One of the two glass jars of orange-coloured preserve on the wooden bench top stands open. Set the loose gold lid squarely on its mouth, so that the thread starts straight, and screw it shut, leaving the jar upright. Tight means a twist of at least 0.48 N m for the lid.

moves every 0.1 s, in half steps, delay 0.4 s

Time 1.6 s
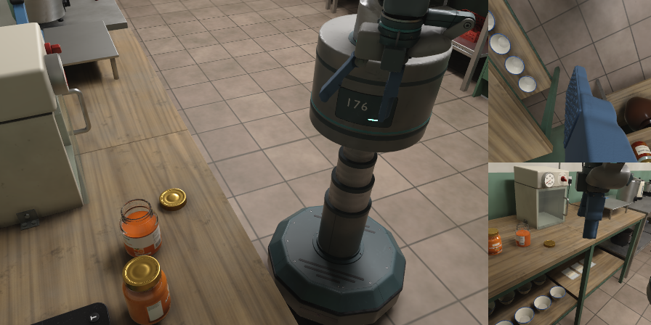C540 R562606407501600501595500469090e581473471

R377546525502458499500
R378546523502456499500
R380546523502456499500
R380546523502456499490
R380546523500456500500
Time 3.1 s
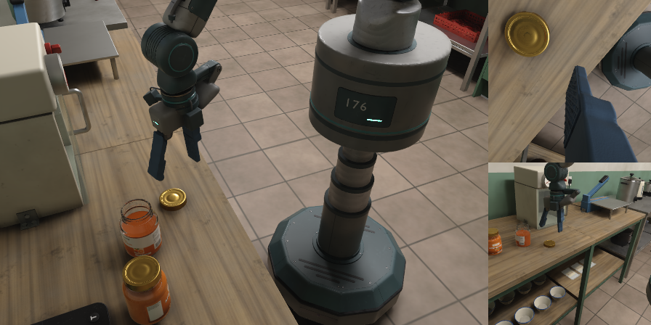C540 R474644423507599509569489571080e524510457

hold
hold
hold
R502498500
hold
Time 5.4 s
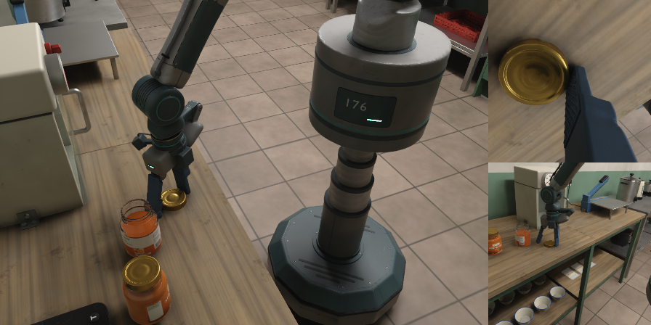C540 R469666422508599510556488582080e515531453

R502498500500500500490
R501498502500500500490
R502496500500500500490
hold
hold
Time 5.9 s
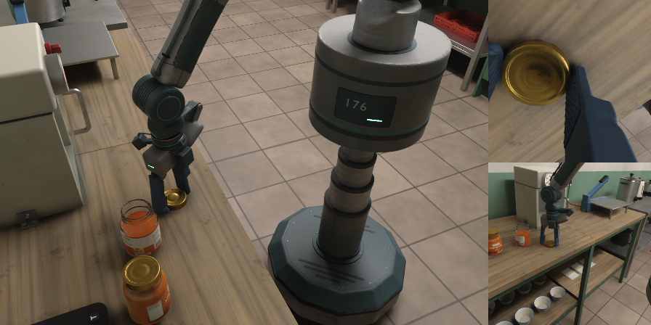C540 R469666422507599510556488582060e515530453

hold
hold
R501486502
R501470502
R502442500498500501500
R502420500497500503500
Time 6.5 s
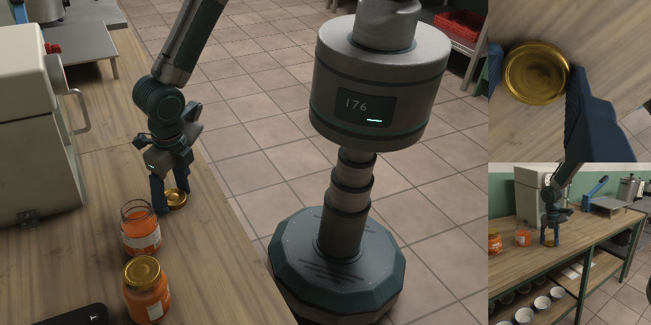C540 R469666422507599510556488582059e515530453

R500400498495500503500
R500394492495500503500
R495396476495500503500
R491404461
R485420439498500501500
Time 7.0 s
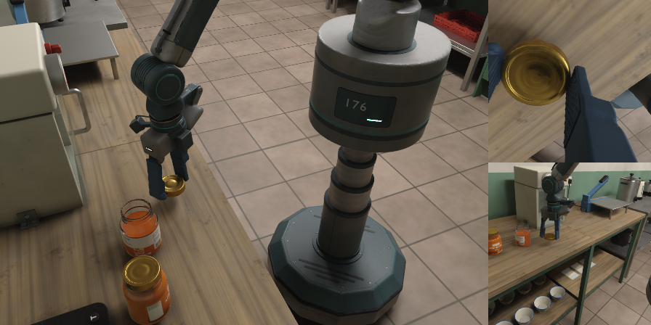C540 R468654421506600508556490582059e517522455

R479438421495500503500
R476460408495500503500
R475476406495500503500
R477490414495500503500
R482496428495500505500
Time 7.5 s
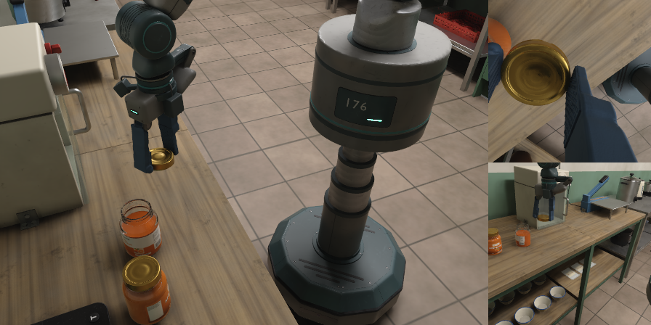C540 R466630411503600505556494582059e524510457

R489498452495500503500
R495496470
R499496487
R501498496498500501500
hold
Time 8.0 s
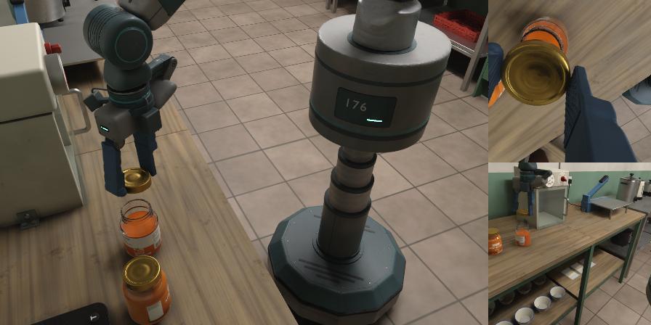C540 R459626390501600501556498583059e523522448

R503496503
hold
R503498503
R503506505
R504516509
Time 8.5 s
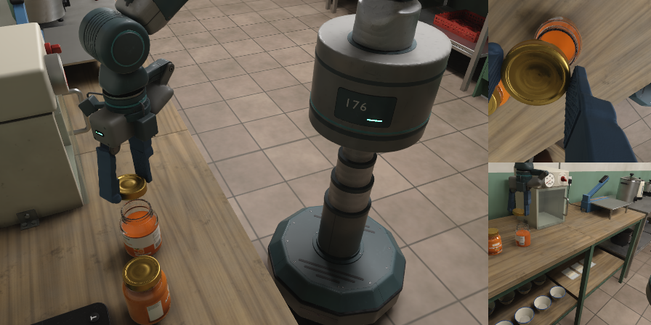C540 R458626387500600500556500583059e523524447

R505532515
R504542517
R506544518
R507538516
R504528509
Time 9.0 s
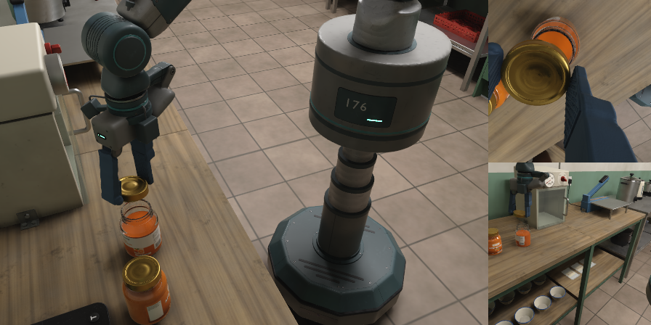C540 R459629388500600500556500583059e523525447

R501520502
R500510498
R501504496
R501500496
R501500496
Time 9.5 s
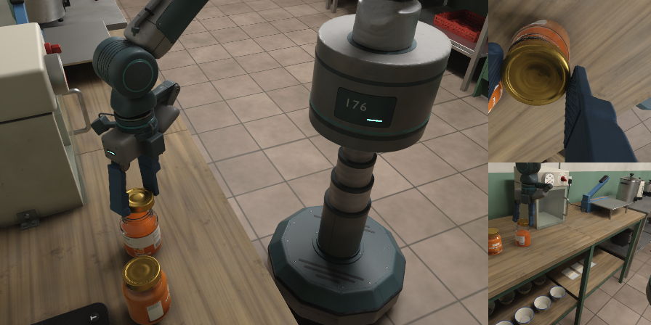C540 R459639391501600500556500583059e521527447

R500500498502500500500
R500498498502500499500
R500498500510500494500
R501498502515500489500
R503502503514500491500
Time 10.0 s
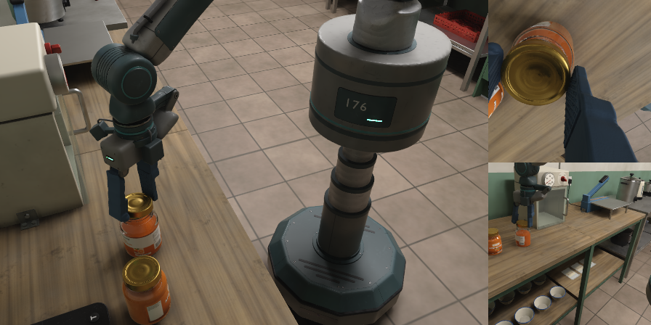C540 R458641390500600500556500583059e520530446

R505504503510500494500
R505504503
R503504503
R503502503
hold
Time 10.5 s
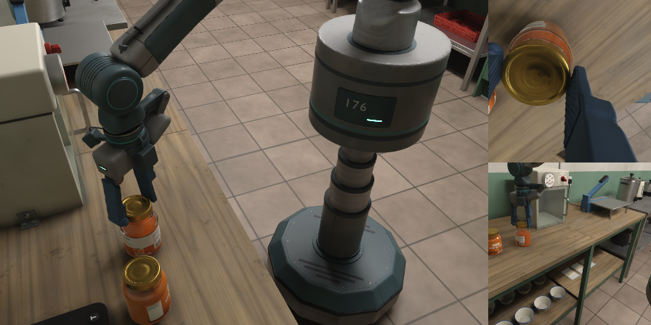C540 R458642390507599509556489582059e519538443

hold
R506508501502510499500
R510512500503522497500
R515520497505544497500
R518524492505564495500
R519526488505584495500
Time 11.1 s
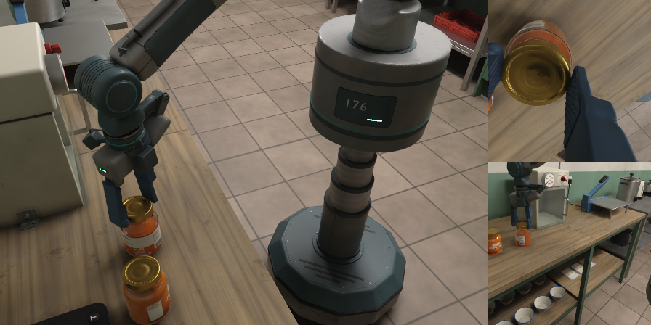C540 R458642390507599510556488582059e518540443

R519526482503594495500
R515526479501600494500
R511526478501600494500
R505526477499600494500
R501526478499600494500
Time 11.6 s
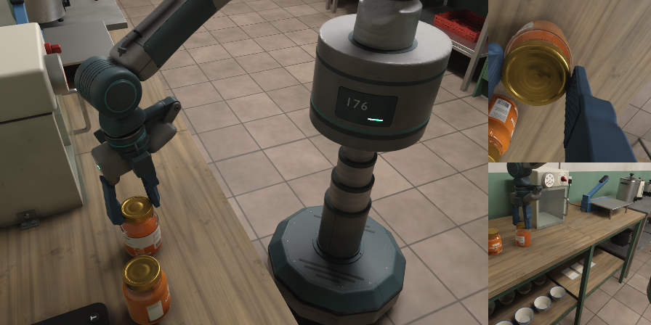C540 R461642388511599506585487551059e518542442

R495526478499602496500
R492526482497602495500
R487526485497600495500
R484526488497600497500
R481526492497600497500
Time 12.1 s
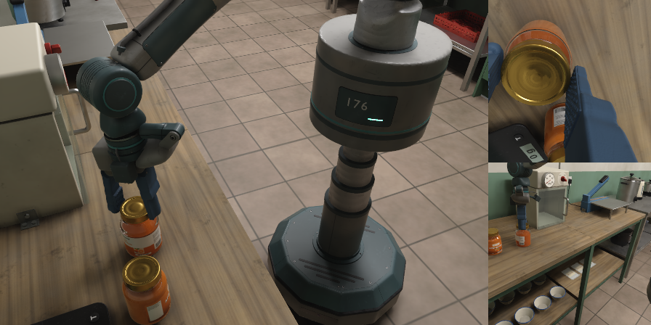C540 R462642381512599496594487467059e518542443

R479526495495600497500
R477524501496600499500
R478524505496600499500
R477524511496602501500
R478524515496602501500
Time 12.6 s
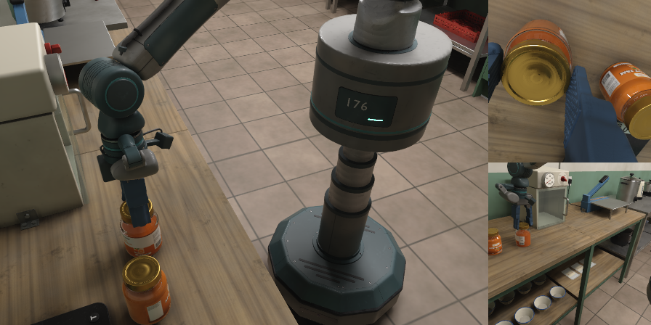C540 R457643376504599488534488407059e518541443

R481524520496600501500
R484524523495600503500
R488524526497602503500
R491524529497600503500
R497524530499598504500
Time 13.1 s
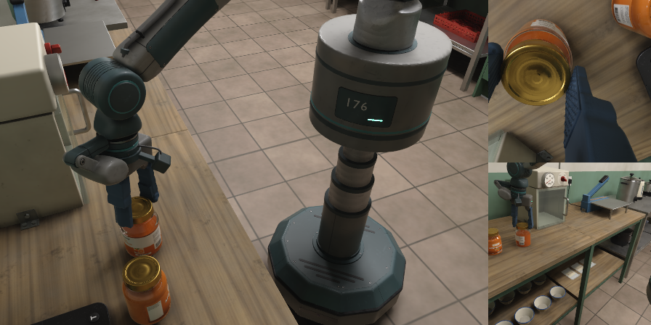C540 R450643377493599490449488415059e519540442

R501524531499592504500
R504524526501570504500
R506524520501546504500
R505524514503524503500
hold
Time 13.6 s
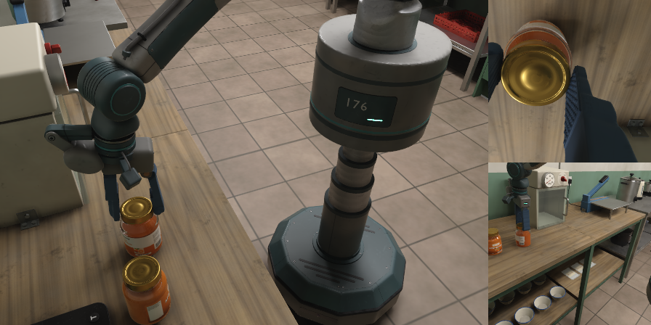C540 R447643382487599498402487484059e519541442

hold
hold
R503510503501500502500
R503498503500500500510
R504496501500500500507
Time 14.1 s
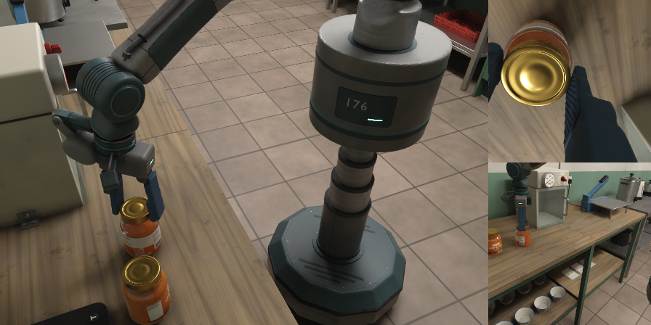C540 R447643385488599503403487520059e518541442

hold
hold
R503492503
R503474503
R504458501500496500500
R512466494499472496500
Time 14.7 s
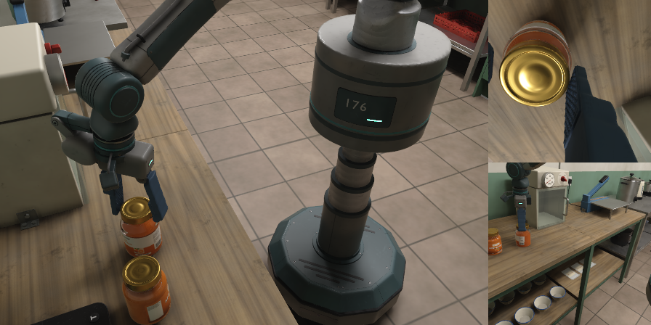C540 R446643385488599503403488520067e519541442

R519490490498448489500
R517506490498440489500
R512506493499448494472
R509504496501468496500
hold
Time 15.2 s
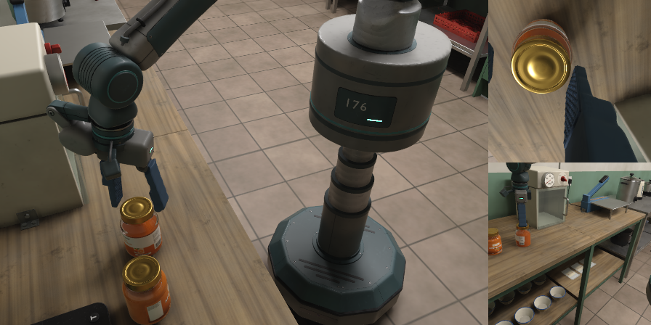C540 R448637384490599501401490508067e519537443

hold
R503496503
hold
R503500503
R503514503500500502500
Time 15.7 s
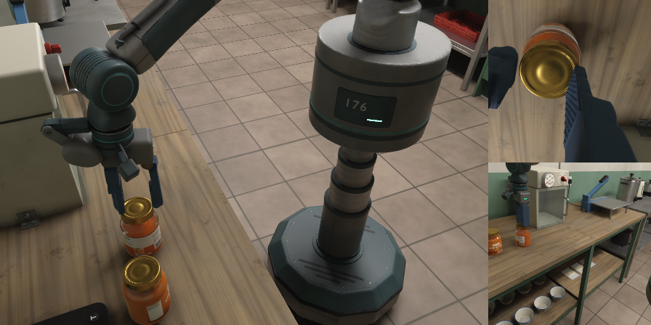C540 R450639382495600499403495477039e519539443

R505528503499500504500
R507536506499504504500
R506550508501508504500
R506554510501516502500
R507558512502526500500
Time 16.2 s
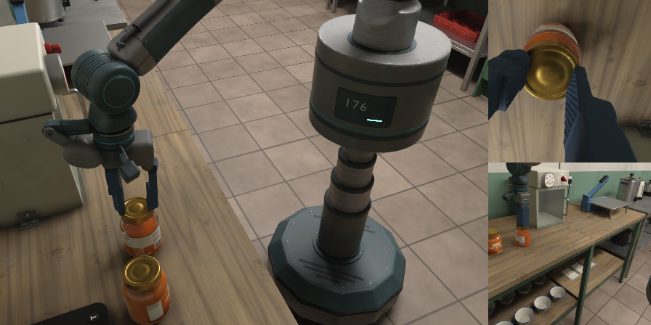C540 R449640382494600498403494477039e519540443

R507558512503534503500
R507558514503540503500
R507558514501544502500
R507558514503546503500
R509558514503546503500
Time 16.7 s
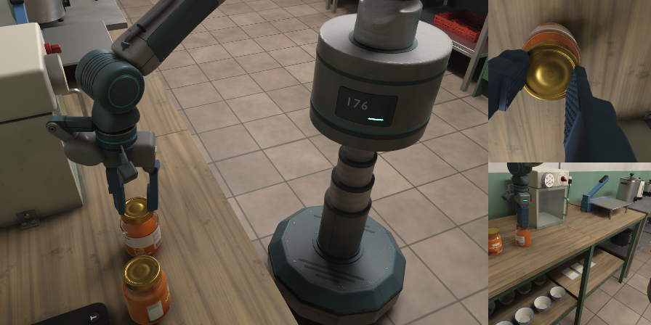C540 R449640383492600499401492490039e519540443

R509558514503544503500
R507558512503538503500
R507558512503530503500
hold
hold
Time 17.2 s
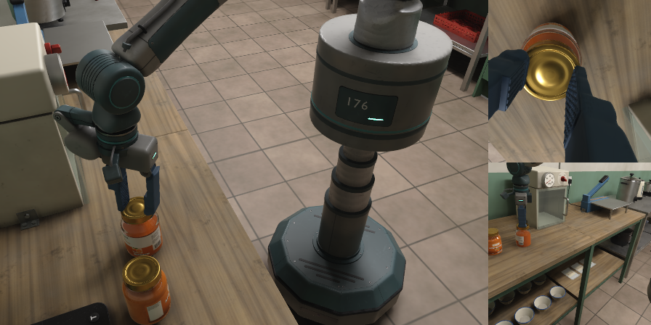C540 R450640385492600502403492524039e519541442

R506558508506506501500
hold
hold
R505542505503504503500
R505526505502502500500
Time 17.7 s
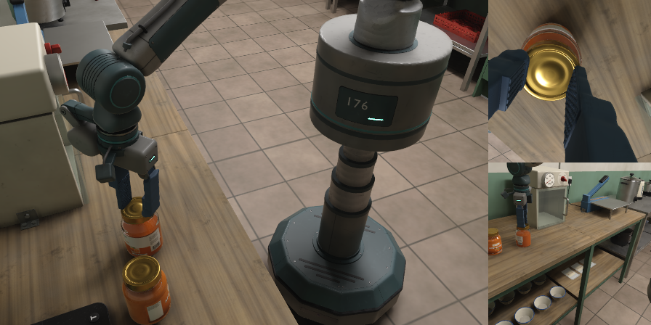C540 R450640385492600503408492537039e519540442

R503510503
R503492503500502502500
R503476503500500502500
R503458503500500502540
R508438508500500502540
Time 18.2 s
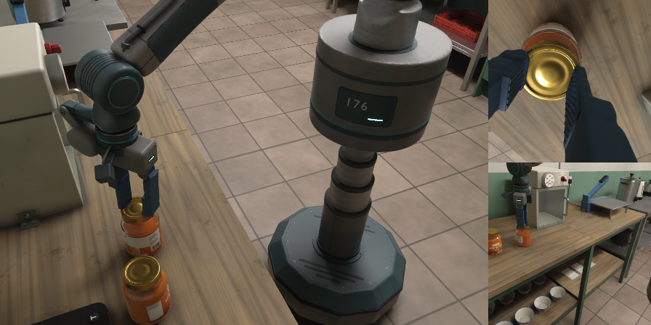C540 R450640385493600503408493537039e519540443

R514422511500502502540
R524422522500500500540
R534430529500500500530
R538442531
R534450531
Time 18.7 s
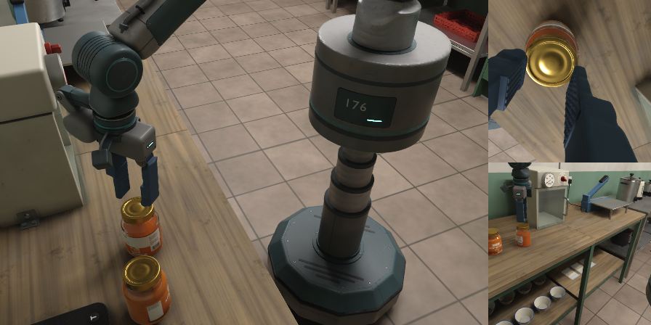C540 R451632386492600503408492537048e520533444

R526466522
R517478514
R511490507
hold
R503498503
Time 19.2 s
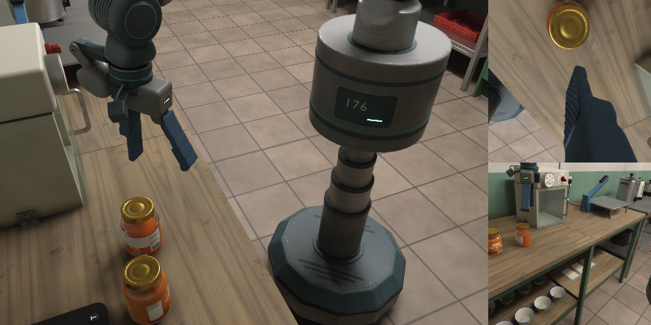C540 R458616393492600502408491538090e527515450

hold
hold
hold
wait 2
R503496503
hold
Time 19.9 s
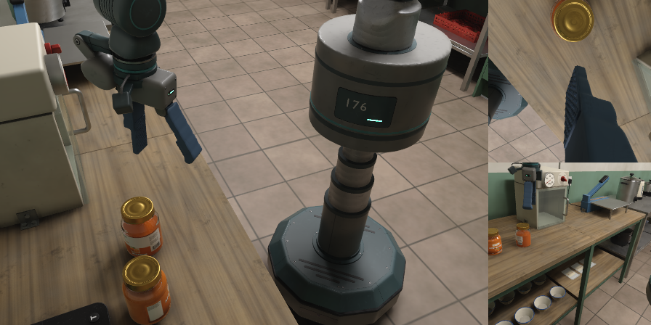C540 R459615394492600503408492538090e528511451

hold
hold
hold
hold
hold
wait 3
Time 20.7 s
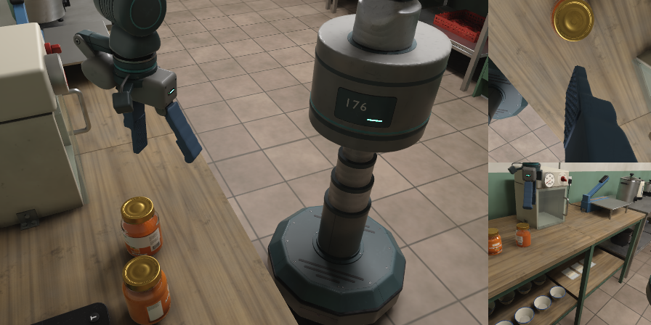C540 R459615394492600503408492538090e529511451

hold
hold
hold
hold
hold
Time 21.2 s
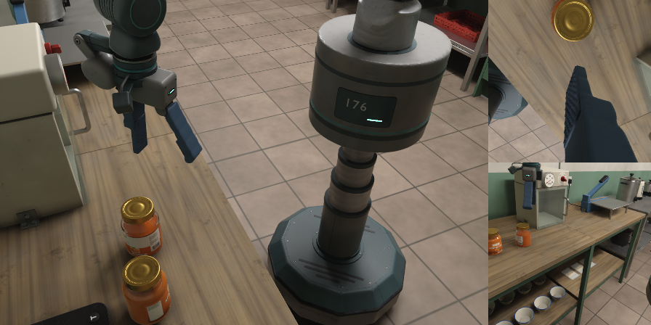C540 R459615394492600503408492538090e529511451

done
